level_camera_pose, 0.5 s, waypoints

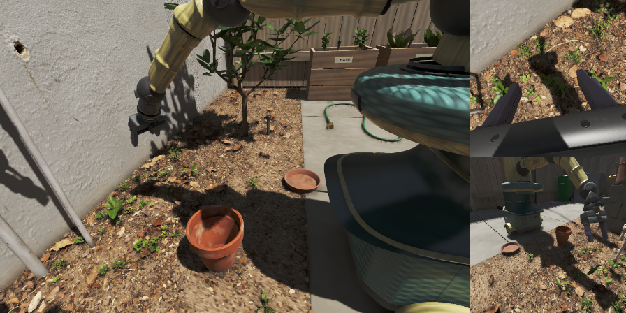R -337 314 696, -43 82 39, 63 -4 78, 81. Camera 586, -3 51 86, 100 6 0
R416578424457582539563496578081

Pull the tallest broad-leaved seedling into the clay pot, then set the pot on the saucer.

R416609424
